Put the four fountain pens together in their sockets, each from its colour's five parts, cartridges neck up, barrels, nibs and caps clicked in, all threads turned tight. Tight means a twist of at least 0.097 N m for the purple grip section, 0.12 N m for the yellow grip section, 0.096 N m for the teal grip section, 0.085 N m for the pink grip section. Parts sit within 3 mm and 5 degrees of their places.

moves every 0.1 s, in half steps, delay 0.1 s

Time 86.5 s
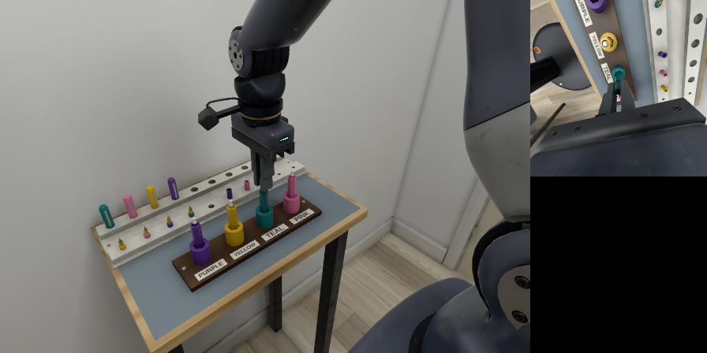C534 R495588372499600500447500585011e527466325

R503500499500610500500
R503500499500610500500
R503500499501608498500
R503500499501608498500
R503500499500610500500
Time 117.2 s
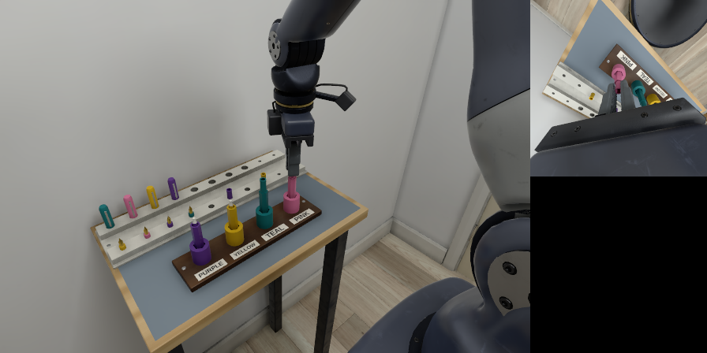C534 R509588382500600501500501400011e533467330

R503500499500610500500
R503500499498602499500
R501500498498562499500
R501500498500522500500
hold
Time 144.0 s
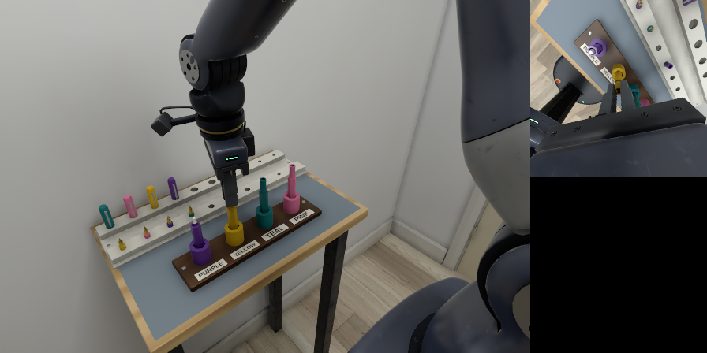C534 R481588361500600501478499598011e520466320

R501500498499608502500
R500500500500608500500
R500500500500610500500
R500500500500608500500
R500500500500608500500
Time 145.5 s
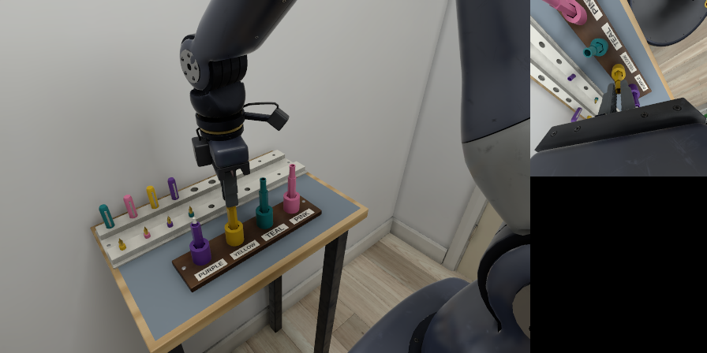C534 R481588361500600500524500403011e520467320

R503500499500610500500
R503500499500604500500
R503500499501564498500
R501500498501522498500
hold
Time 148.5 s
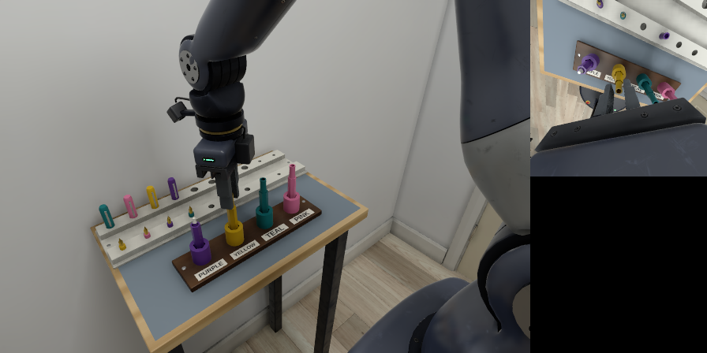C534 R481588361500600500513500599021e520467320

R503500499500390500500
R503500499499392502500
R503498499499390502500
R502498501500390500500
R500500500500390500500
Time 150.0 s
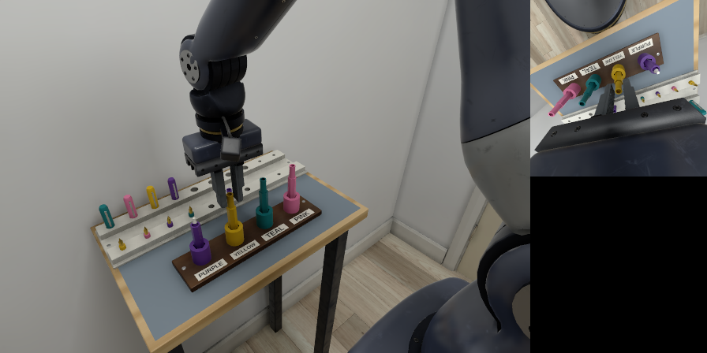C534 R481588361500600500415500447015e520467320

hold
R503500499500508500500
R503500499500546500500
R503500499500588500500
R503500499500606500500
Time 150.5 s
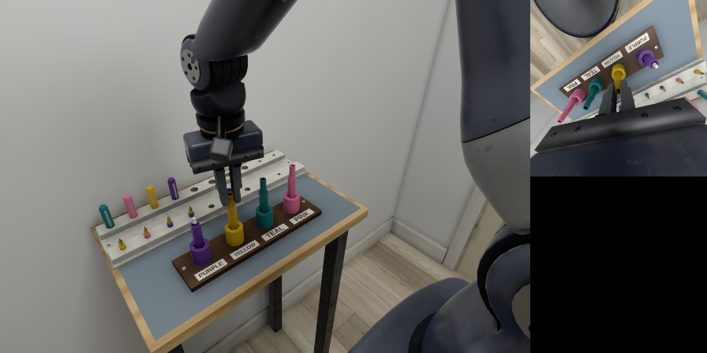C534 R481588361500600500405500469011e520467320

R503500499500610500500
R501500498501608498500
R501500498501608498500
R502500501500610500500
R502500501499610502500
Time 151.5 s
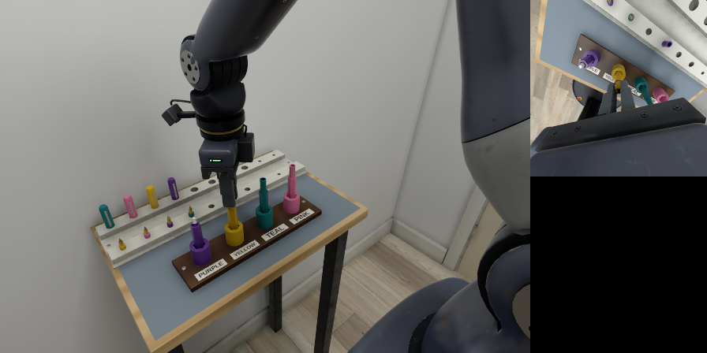C534 R481588361500600501518499598011e520467320

R503500499500610500500
R500500500500608500500
R500500500500610500500
R500500500500610500500
R503500499500610500500
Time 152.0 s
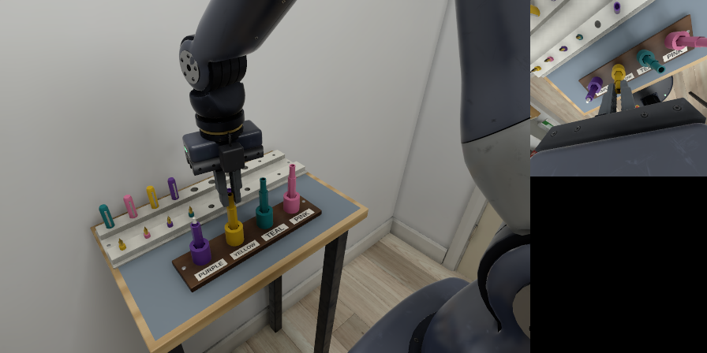C534 R481588361501600501594499533011e520467320

R503500499500610500500
R503500499500610500500
R503500499500610500500
R501500498500610500500
R500500500500608500500
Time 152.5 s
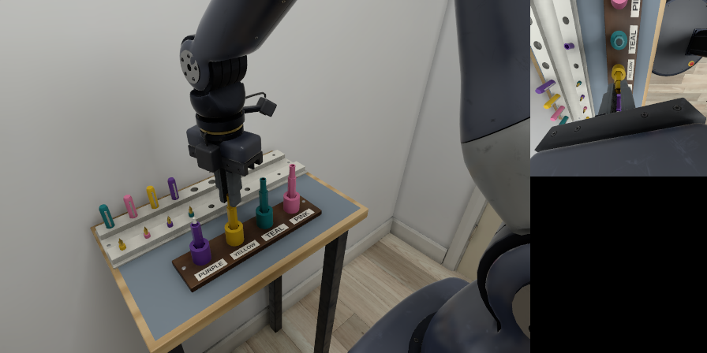C534 R481588361500600500576500435011e520467320

R500500500500610500500
R502500501502610501500
R503500499502610501500
R503500499500610500500
R500500500500600500500
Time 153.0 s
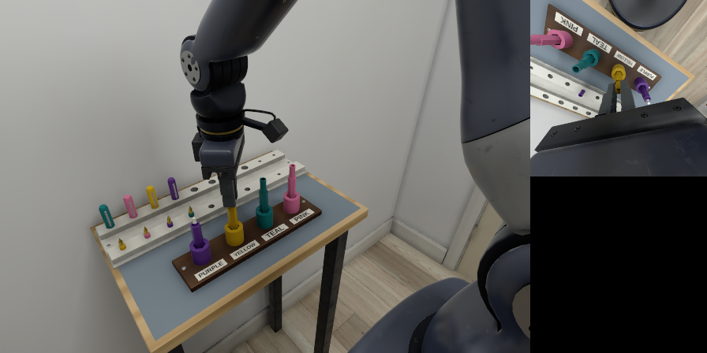C534 R481588361500600500482500402011e520467320

R500500500500562500500
R500500500500522500500
hold
hold
R503500499500500500510
hold
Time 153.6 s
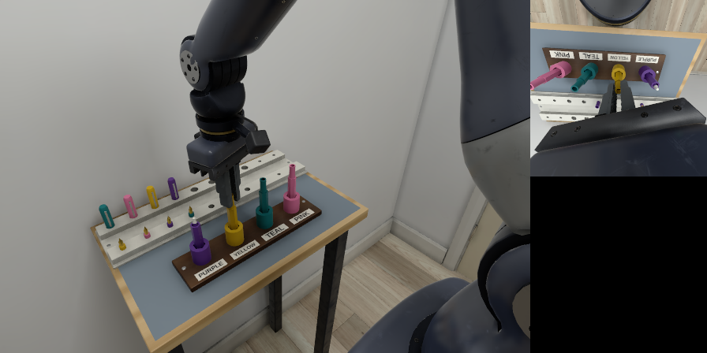C534 R481588361500600500447500415011e520467321

hold
R500498500
R500498500500478500500
R502498501500436500500
R503500499499408502500
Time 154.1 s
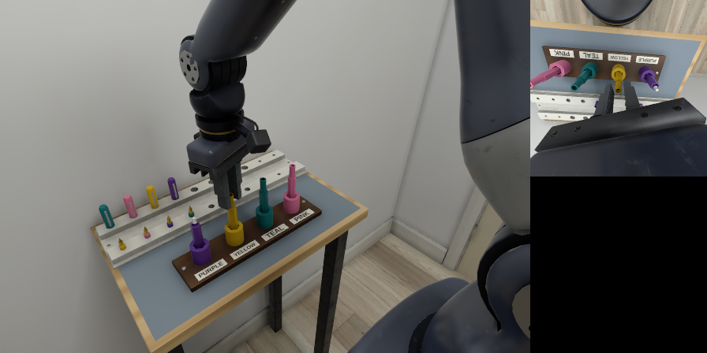C534 R481588361500600500453500412021e520467320

R503500499499400502500
R502498501500400500500
R500498500500398500500
R501498498500398500500
R503500499500400500500
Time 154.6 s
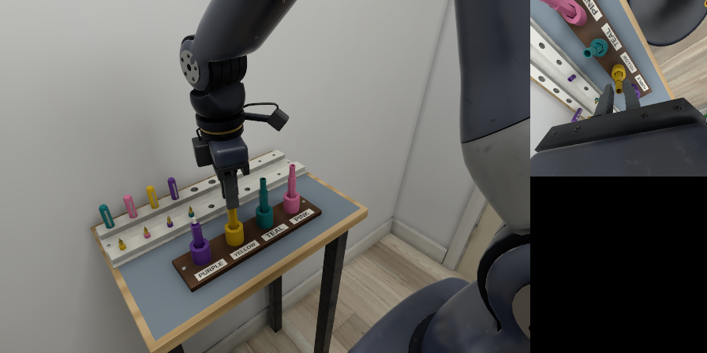C534 R481588361500600500542500409021e520467320

R502500501499400502500
R502500501499400502500
R501498498500422500500
R501498498500462500500
hold
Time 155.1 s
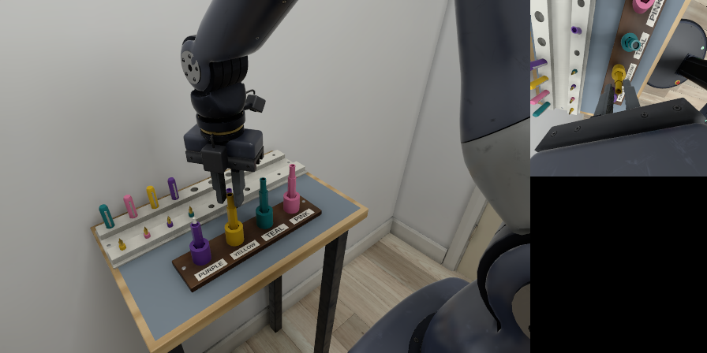C534 R481588361500600500597500475021e520467320

hold
R503500499500502500480
hold
R502498501500500500500
hold
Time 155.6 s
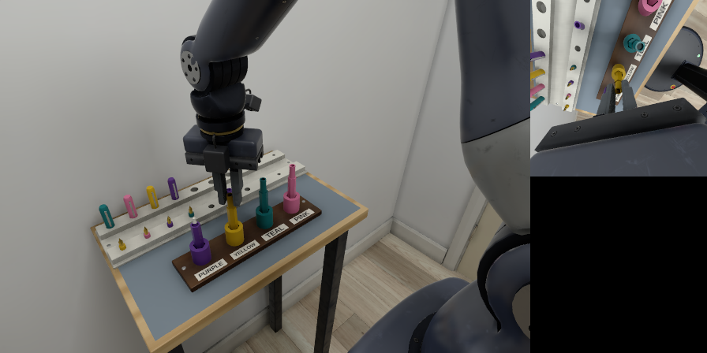C534 R481588361500600500598500479012e520467320

hold
hold
R502498501500522500500
R500500500500562500500
R500500500502590501500
R503500499502598501500
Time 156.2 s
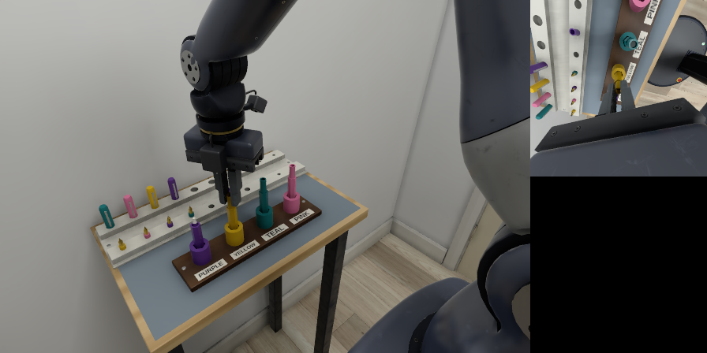C534 R481588361500600500591500458011e520467321

R503500499500598500500
R502500501500600500500
R502500501500590500500
R503500499500576500500
R503500499501558498500
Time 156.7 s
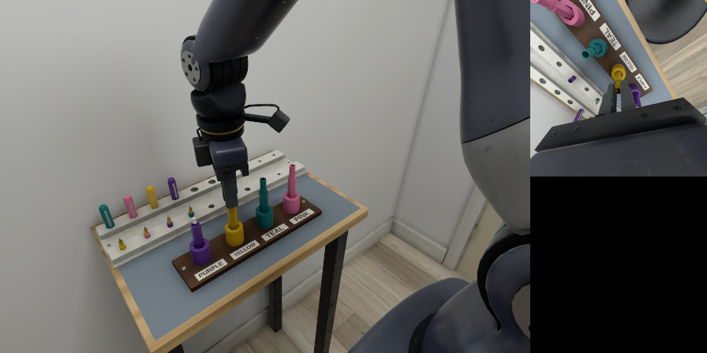C534 R481588361500600500523500403011e520467321

R503500499501542498500
R501500498500528500500
hold
hold
R500500500500492500500
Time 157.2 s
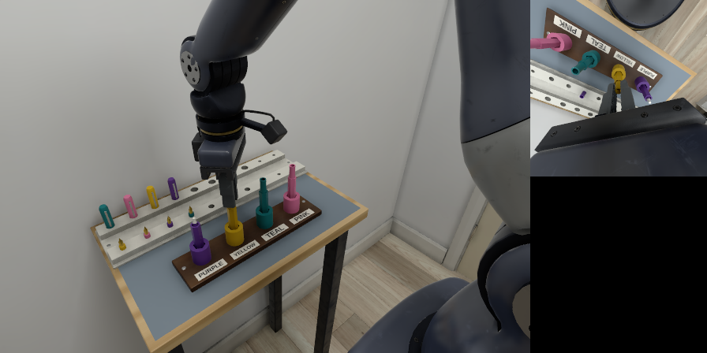C534 R481588361500600500488501401011e520467320

R500500500500482500500
R502500501499486502500
hold
hold
hold
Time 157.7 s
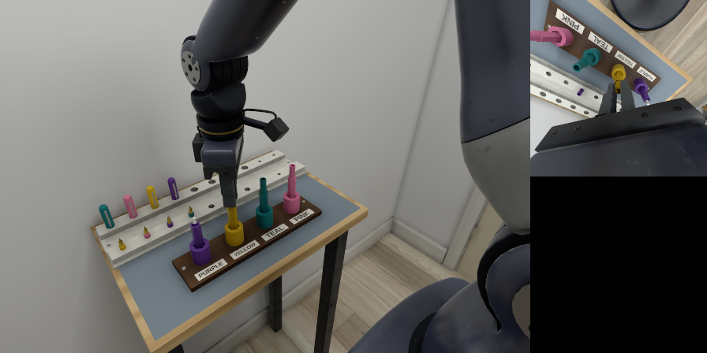C534 R481588361500600500497500400011e520467321

R501500498502498501513
R501498498
R500498500500500500500
hold
hold
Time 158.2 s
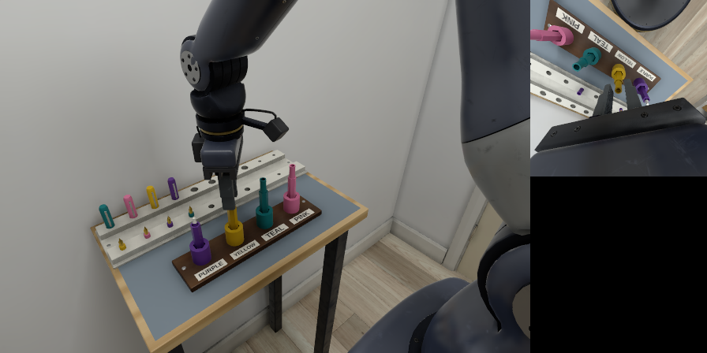C534 R481588361500600501497501400024e520467320

hold
R503480499500458500500
R501460503500416500500
R498448521499400502500
R495456545499400502500
R492496563500402500500
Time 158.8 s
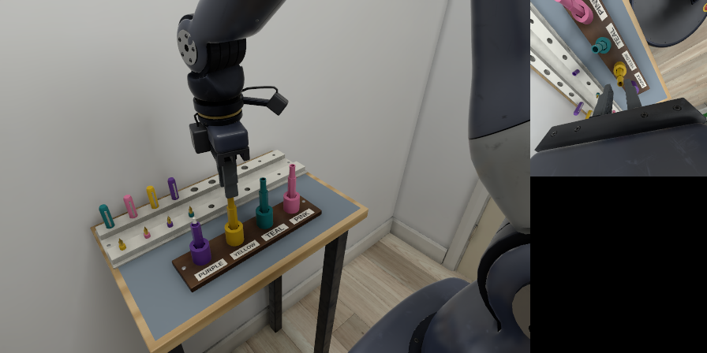C534 R480581363500600500546500411024e523465318

R489542575500402500500
R490568578500402500500
R490572573502400501500
R491568561502400501500
R493560548502402501500
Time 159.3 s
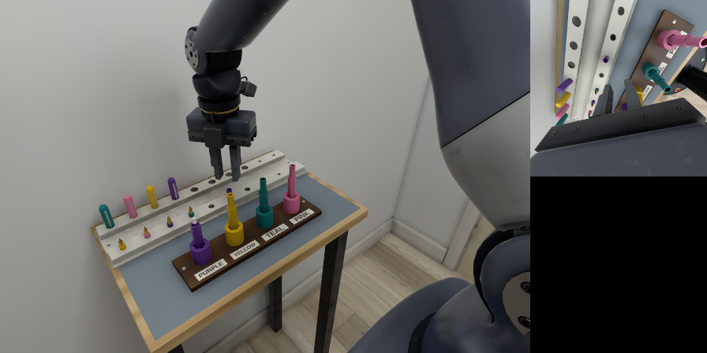C534 R477591382500600500599500485024e516475334

R496546534502402501500
R498530521502408501500
R500514509502442501500
hold
hold
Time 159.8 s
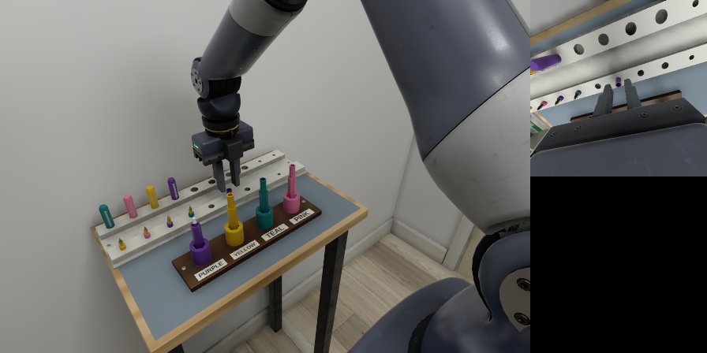C534 R476602391500600500579500561024e512484342

hold
R501510498
R501522498
R503524499
R503518499
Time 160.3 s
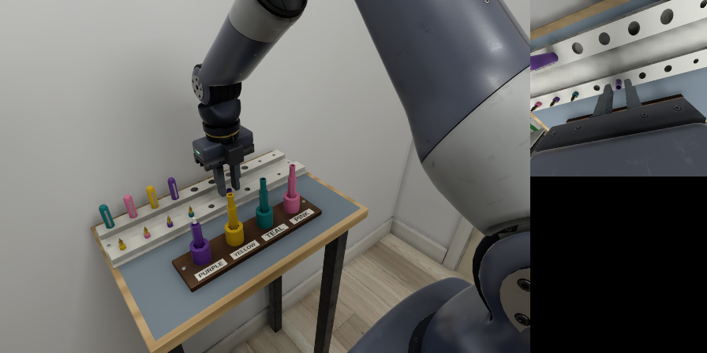C534 R476606391500600500579500562024e511486343

R503510499
R501504498
hold
hold
R503500499500500500477
hold
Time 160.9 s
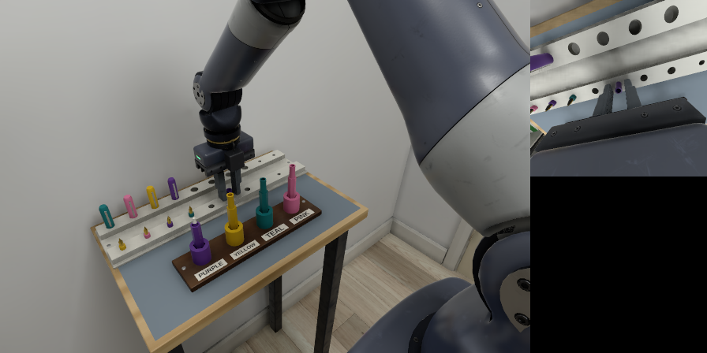C534 R476608391500600500579500562024e510487344

hold
R500498500
hold
hold
R503486499500456500500
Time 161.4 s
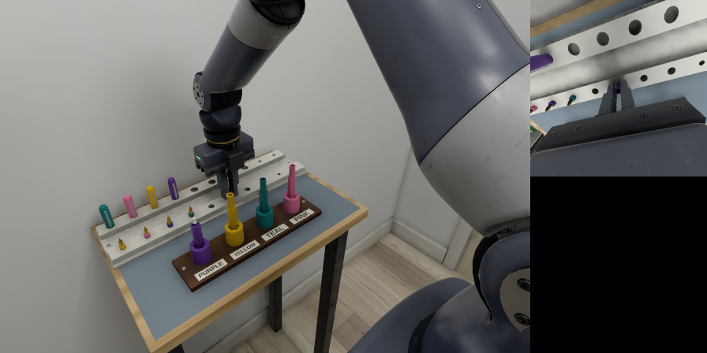C534 R476608391500600500579500562011e510487344

R501470498500412500500
R501452494500396500500
R498442486500396500500
R494444463500396500500
R488452440500396500500
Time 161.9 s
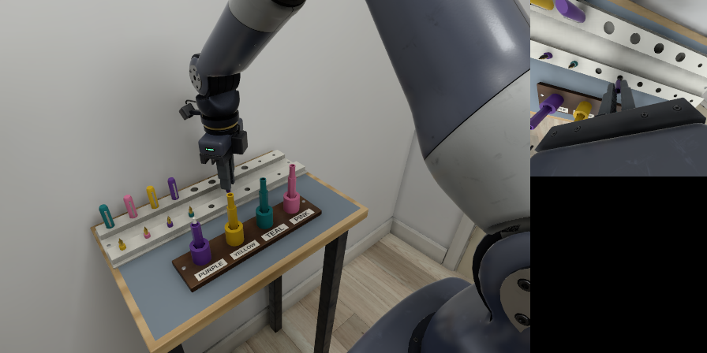C534 R476599389500600500518500598011e512482340

R485458427500394500500
R485462427500396500500
R485466427500396500500
R486468426500396500500
R486470426498396499500
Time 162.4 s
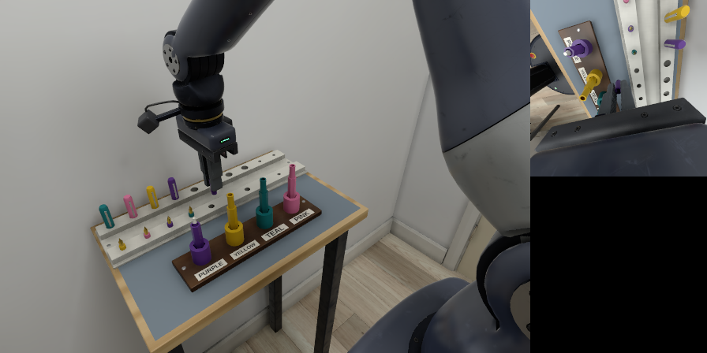C534 R471588371500600501427499568011e515472326

R486474430498396499500
R488480440500396500500
R490486450499394502500
R493494465497398501500
R497500476500404500500
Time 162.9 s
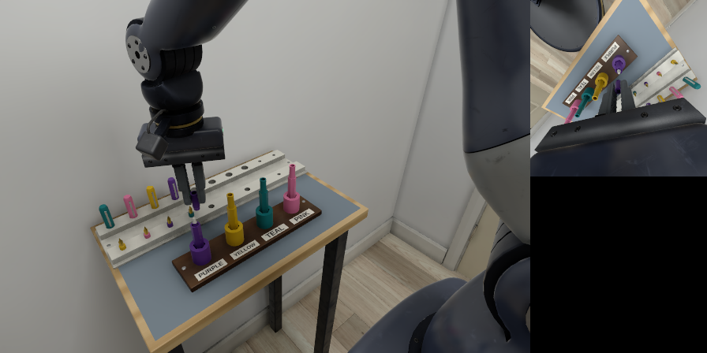C534 R467582353500600501403500475011e517466315

R499502488500440500500
R502500496500478500500
R502500501
hold
hold
hold
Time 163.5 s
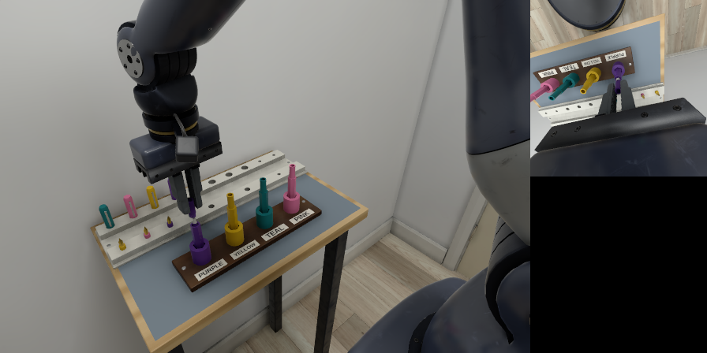C534 R467582350500600501425500434011e517466314

hold
R502500501
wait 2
R502498501
hold
R502500501
R502504501
R502510501
R503514499
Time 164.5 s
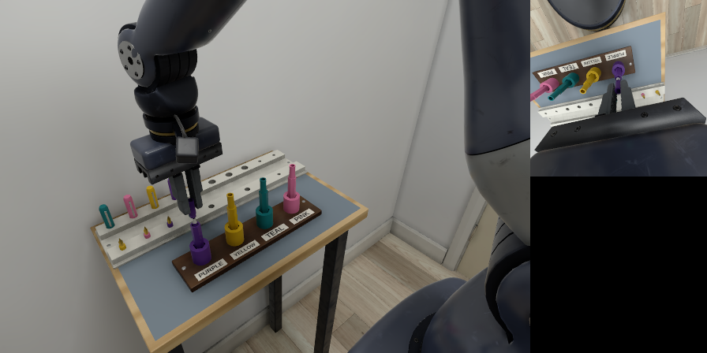C534 R467583351500600501425500434011e516466314

R503514499
R503516499
R503516499
R503512499
R503506499500524500500
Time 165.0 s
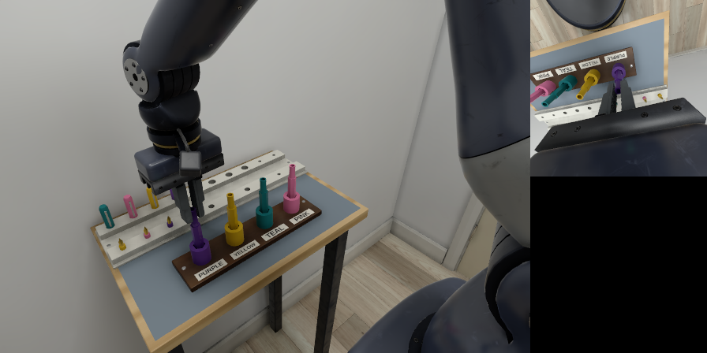C534 R467587350500600501425500434011e514468316

R502502501500568500500
R502502501500600500500
R502502501500608500500
R503502499500610500500
R503502499502610501500
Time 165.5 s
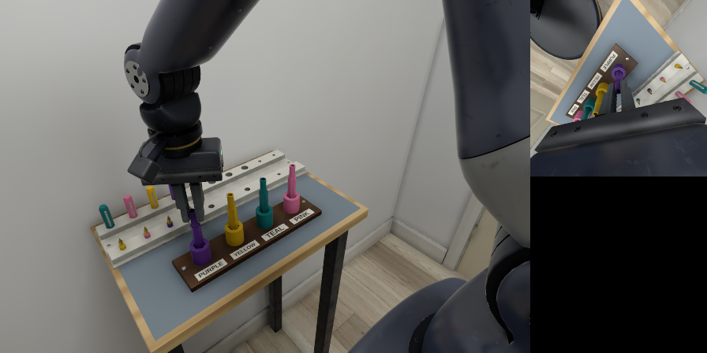C534 R467588350500600500400500503011e514468316

R503502499502612501500
R503502499500612500500
R503502499500610500500
R503502499500608500500
R503502499500610500500
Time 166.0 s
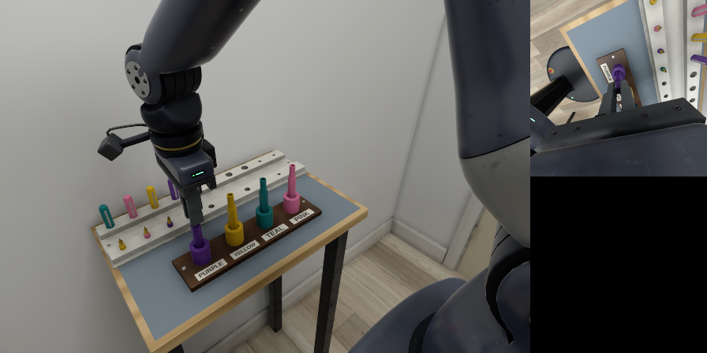C534 R467588350500600500453499588011e514468316

R503502499500610500500
R503502499500612500500
R503502499500612500500
R503502499500610500500
R501502498500610500500
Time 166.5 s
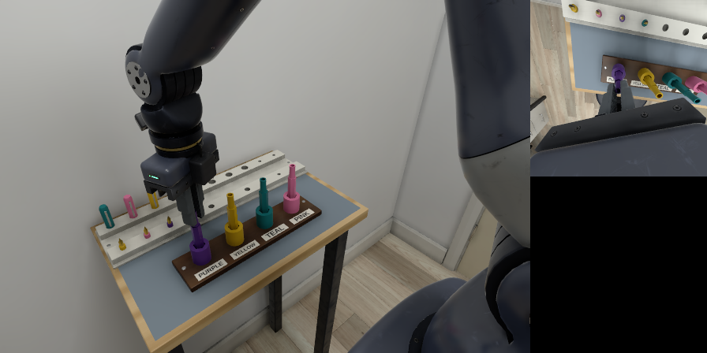C534 R467588350500600500552500585011e514468316

R501502498500612500500
R500502500500610500500
R500502500500610500500
R500502500500612500500
R500502500500612500500
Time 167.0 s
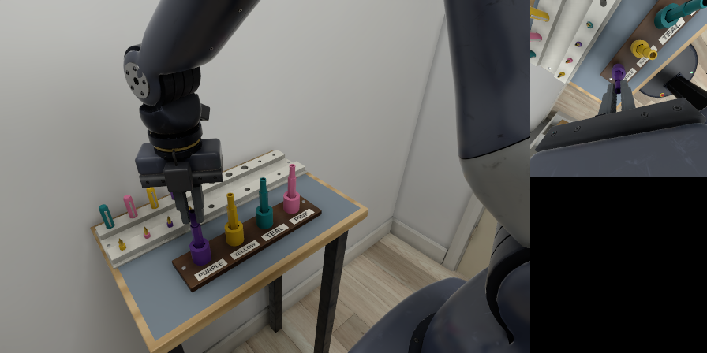C534 R467588350500600501600500498011e514468316

R502502501500610500500
R502502501500608500500
R502502501500612500500
R502502501500612500500
R502502501500610500500
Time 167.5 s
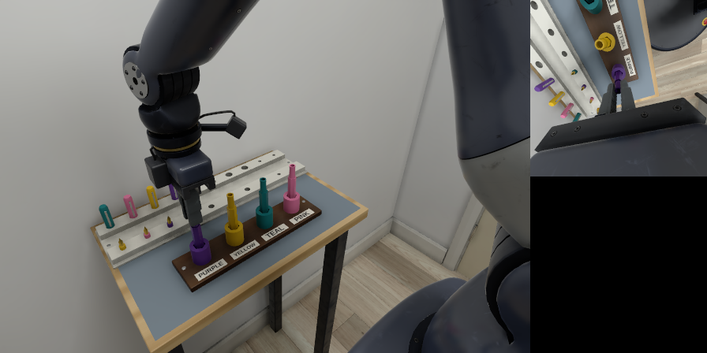C534 R467588350500600500549500413011e514468316

R502502501500612500500
R502502501500610500500
R502502501500584500500
R502502501500540500500
R502502501500512500500
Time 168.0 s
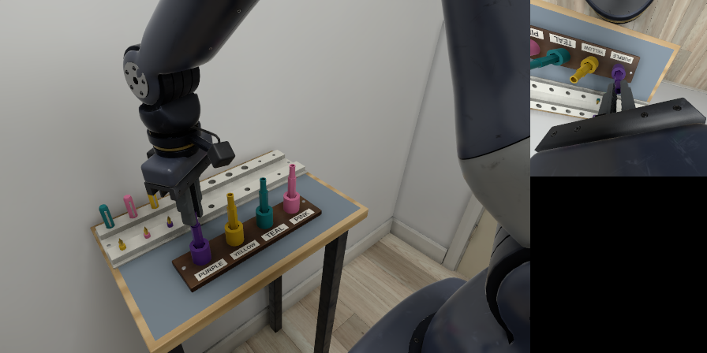C534 R467588350500600500463500407011e514468316

hold
hold
R503500499500500500510
R503498499500492500500
R503498499502454501500
